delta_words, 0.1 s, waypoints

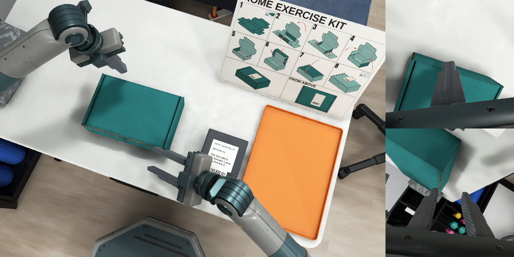R -102 922 167, -76 49 43, -23 41 -88, 44. L -204 900 430, 24 97 8, 94 -25 23, 0. Base. Camera 1767, 0 96 27, 100 0 0

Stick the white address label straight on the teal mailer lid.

R right 39 down 6 near 18 tipaway 8 cw 1 tipleft 1 L down 1 away 1 open 1 B500500500
